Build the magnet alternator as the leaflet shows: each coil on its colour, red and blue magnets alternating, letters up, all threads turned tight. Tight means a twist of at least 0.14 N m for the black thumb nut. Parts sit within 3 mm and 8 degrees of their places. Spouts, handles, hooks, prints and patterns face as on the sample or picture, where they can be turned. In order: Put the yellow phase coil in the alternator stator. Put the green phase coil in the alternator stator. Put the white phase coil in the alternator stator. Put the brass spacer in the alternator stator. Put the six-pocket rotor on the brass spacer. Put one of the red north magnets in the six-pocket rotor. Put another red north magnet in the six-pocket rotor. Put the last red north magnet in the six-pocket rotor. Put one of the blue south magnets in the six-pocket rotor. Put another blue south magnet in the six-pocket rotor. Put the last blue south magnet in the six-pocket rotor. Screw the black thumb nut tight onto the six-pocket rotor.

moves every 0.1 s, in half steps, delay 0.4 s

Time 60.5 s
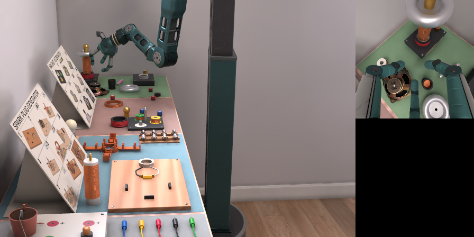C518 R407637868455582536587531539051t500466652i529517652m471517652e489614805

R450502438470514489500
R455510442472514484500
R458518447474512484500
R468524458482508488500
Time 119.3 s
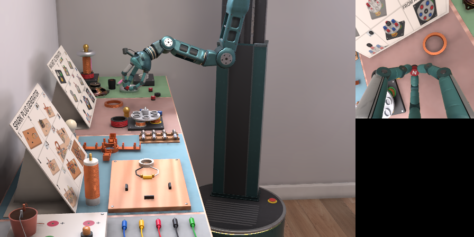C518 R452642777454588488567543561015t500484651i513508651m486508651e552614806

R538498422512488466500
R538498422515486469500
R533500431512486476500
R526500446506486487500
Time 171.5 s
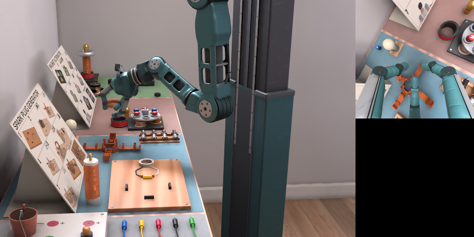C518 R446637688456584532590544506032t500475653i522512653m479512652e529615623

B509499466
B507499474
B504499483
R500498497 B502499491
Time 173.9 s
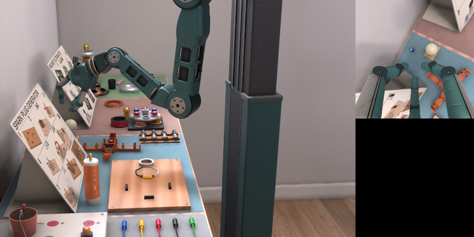C518 R408628667452586516588546511032t500475653i522512653m479512652e506615636

hold
hold
R484510507498498496500
R467520514498496490500
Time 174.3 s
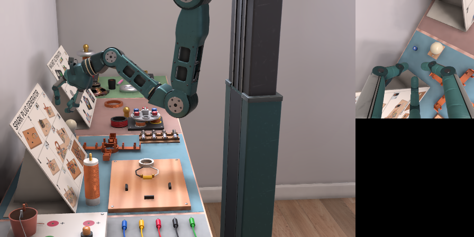C518 R408628666452586515588547511032t500475653i522512653m479512652e505615636

R446532525497492482500
R430544531493486474500
R426558533493484468500
R430568531493484468500
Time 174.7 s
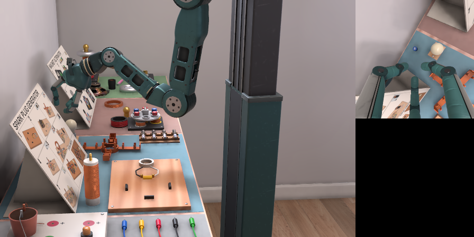C518 R405630667455588514589544512032t500475653i522512653m479512652e501615638

R445572522494484469500
R463572516493486474500
R480572509497492482500
R492570504498496490500
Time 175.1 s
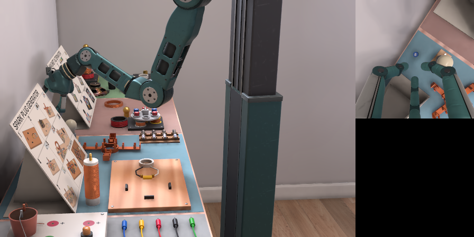C518 R391642673474596506595525520032t500475653i522512653m479512652e481608647

R498562499
R500546500
R503526500
hold
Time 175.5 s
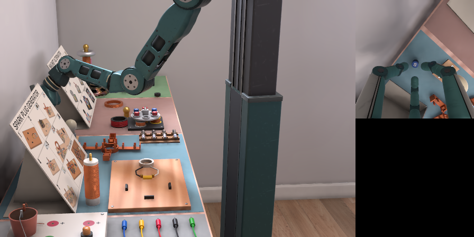C518 R386657675488599501596511526032t500475653i522512653m479512652e470601652

hold
hold
Rt500503500i497499500m502499500
R498500499t500509500i493496500m507496500
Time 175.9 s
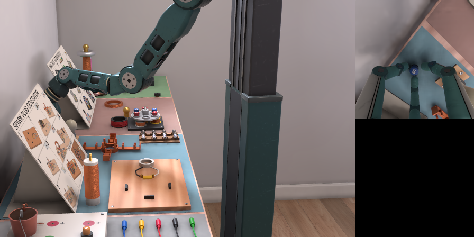C518 R386663675488599501596511527032t500475653i522512653m479512652e469601652

Rt500502499i498499499m501499499
Rt500506498i492496497m507496497
Rt500504500i497498500m503499500
Rt500504501
Rt500499500i501500500m498501501
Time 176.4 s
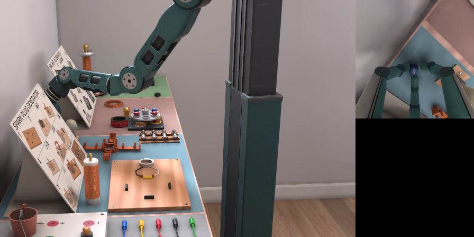C518 R386663675488599501596511526022t500481653i517510653m483510652e469601652

Rt500504497i494497496m505497497
Rt500509495i488493493m512493493
Rt500511494i486492492m514492492
hold
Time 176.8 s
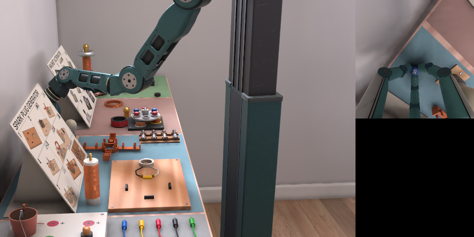C518 R385663675488599501596511526018t500483653i515509652m485509652e469601652

Rm512493493
hold
hold
R500482500
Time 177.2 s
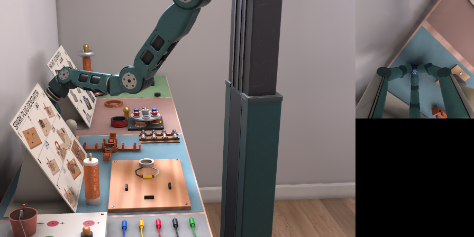C518 R386663675488599501596511526015t500484651i513508651m486508651e469601652

R500462500
R503440503500500503500
R509428505502500507500
R528420513507500516500
R551422524514502527500
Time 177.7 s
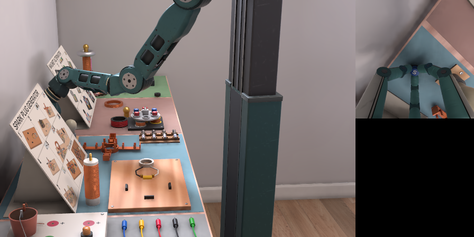C518 R385661675488599501596511527015t500484651i513508651m486508651e470601652

R573436534517502532500
R585456539520500532500
R591476544524502530500
R593488548525504529500
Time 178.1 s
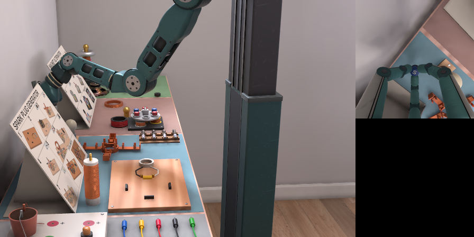C518 R389646677479598505594519527015t500484651i513508651m486508651e479606650

R596496551523504519500
R597500552519506508500
R599500553511508493500
R598500555504510483500
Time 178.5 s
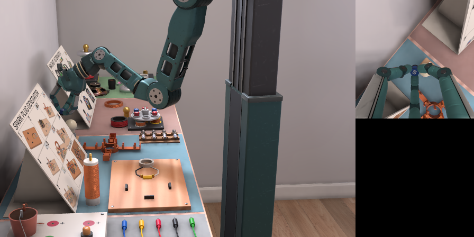C518 R406637686457588520588536530015t500484651i513508651m486508651e500614643

R593500554493510474500
R587500551486510467500
R584498552480510465500
R586500553477510465500m511494494
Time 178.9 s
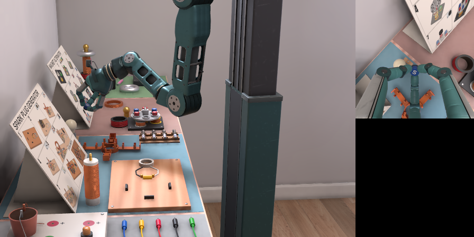C518 R427636698455584531588536530015t500484651i513508651m486508651e509615638

R587500551474512468500
R587500551472514471500
R584506549471516476500
R578512547474518481500
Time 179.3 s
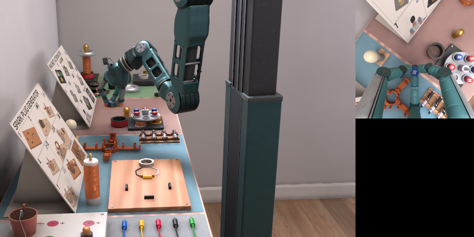C518 R446636708476594524596518522015t500484651i513508651m486508651e505614648

R562520535483516489500
R542524524491512495500
R522518511
hold
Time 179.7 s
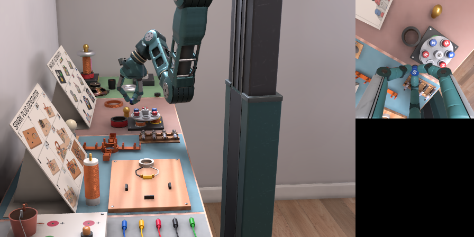C518 R464638718496600506599503510015t500484651i513508651m486508651e504610662

hold
hold
R500508500502500504500
R503518500505502509500
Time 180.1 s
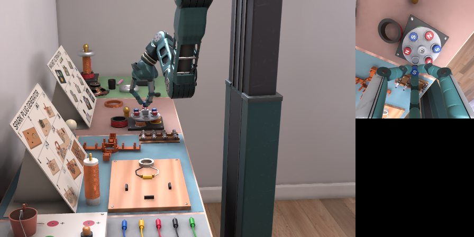C518 R472641723500600500600501503015t500484651i513508651m486508651e505609664

R504530498506502515500
R504534498506500518500
R501534498
R500528500502500504500
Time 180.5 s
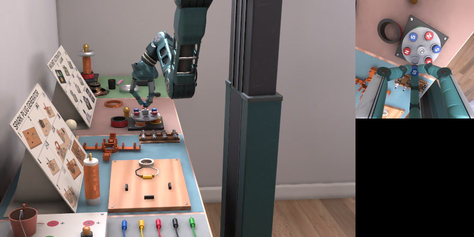C518 R472643723498600501600502502015t500484651i513508651m486508651e506610662

R500524500
R500520500
R500512500
Ri486493492m511494495
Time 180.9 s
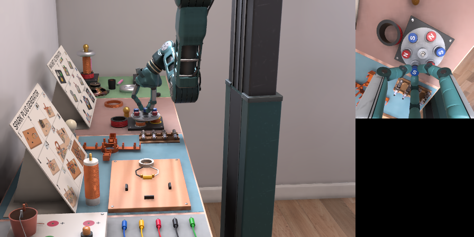C518 R472649722489599504599511502015t500484651i513508651m486508651e509612658

hold
hold
Rt500505498i493496496m506497497
R500498500500498500500t500500499i500500501m500500499
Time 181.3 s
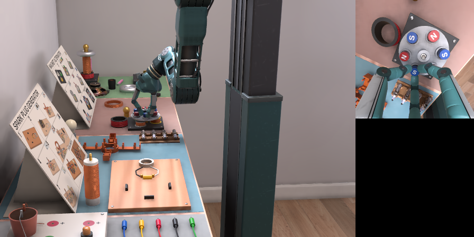C518 R472653723488599504599511502015t500484651i513508650m486508651e509612657

Rt500499500i501500500m499500500
Rt500499500i501501500m499501500
Rt500498500i502501499m499501500
hold
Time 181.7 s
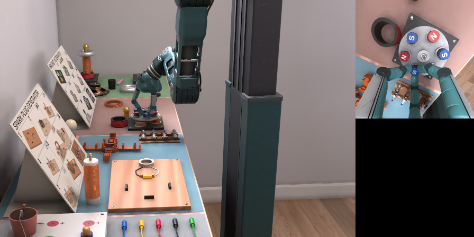C518 R472653723489599504599511502016t500484651i514508650m486508651e509612657

hold
Rt500498501i502501501m498501501
R500494500t500497501i503502502m497501501
R500478500
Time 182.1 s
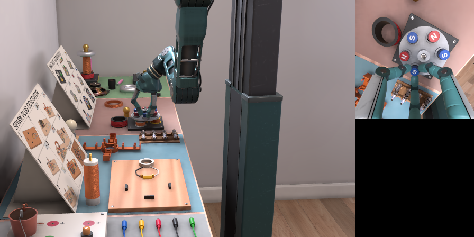C518 R472653723488599504599511503020t500481651i516509651m484509651e509612657

R500464500504502501500t500494501i506503501m495503501
R504458498515508504500t500493500i507504500m493504500
R510460498523512506500t500494500i506503500
R514464499529516509500m496502500
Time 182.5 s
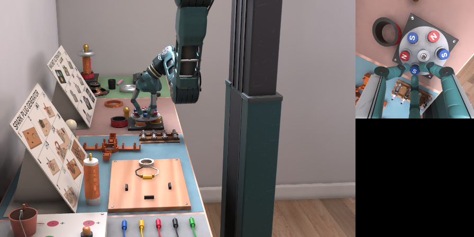C518 R472651723488599504599511503026t500478652i518511652m482511652e509612658

R517470501531518510500
R523476503531520510500
R527482504531520510500
R527488504529518509500
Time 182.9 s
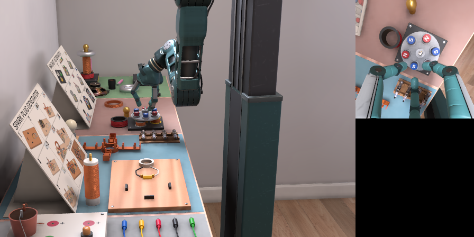C518 R474642723485597520599516497040t500472652i525514652m475514652e510614651

R530492504526516509500
R529496506519514505500
R525500505510512503500
R510500503504506501500
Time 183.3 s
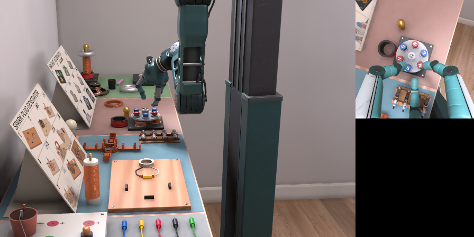C518 R479638725483589543596525488041t500471652i525514652m475514652e513616637

hold
R500500500
hold
B500500501
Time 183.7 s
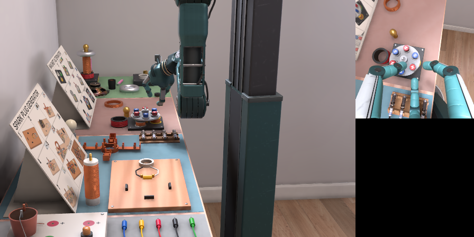C518 R484637726484584552594529483041t500471652i525514652m475514652e514616630

B498500506
B496500514
R500500500 B494500524
B492500532
R498500499 B490500540
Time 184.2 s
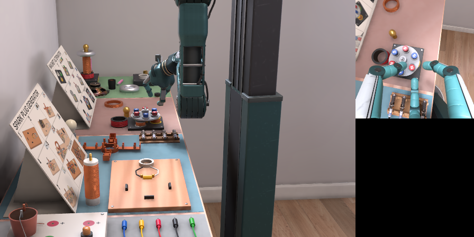C518 R484637726484584552594529483041t500471652i525514652m475514652e514616630

B488499547
B486499554
B484499560
B482499566
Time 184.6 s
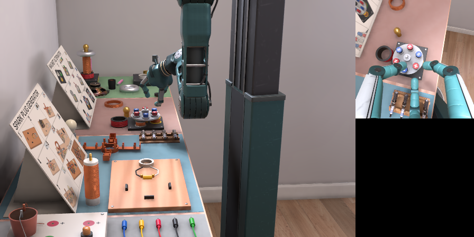C518 R480637722480584551595529490041t500471652i525514652m475514652e518616630

B481499572
B480499576
B480498579
B479498582
